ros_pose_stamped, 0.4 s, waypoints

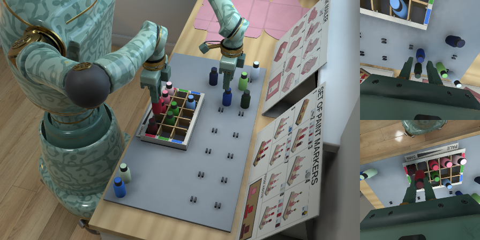R 406 -124 161, 1 -1 -100, 0 100 -1, 20. L 593 49 114, 0 -1 -100, 0 100 -1, 36. Base. Camera 718 -927 983, -19 65 -74, 96 28 -1
right_pose: {position: {x: 0.4056, y: -0.1239, z: 0.1605}, orientation: {x: 0.000, y: 1.000, z: -0.003, w: 0.004}}
right_gripper: {position: 0.0197}
left_pose: {position: {x: 0.5933, y: 0.0492, z: 0.1136}, orientation: {x: -0.002, y: -1.000, z: 0.004, w: 0.002}}
left_gripper: {position: 0.0357}
base: {forward: 0.0000, left: 0.0000, turn_left: 0.000}

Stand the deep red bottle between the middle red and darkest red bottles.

right_pose: {position: {x: 0.3985, y: -0.1142, z: 0.1306}, orientation: {x: 0.000, y: 1.000, z: 0.000, w: 0.002}}
right_gripper: {position: 0.0158}
left_pose: {position: {x: 0.5995, y: 0.0525, z: 0.1086}, orientation: {x: -0.002, y: -1.000, z: 0.003, w: 0.000}}
base: {forward: 0.0001, left: 0.0000, turn_left: 0.000}
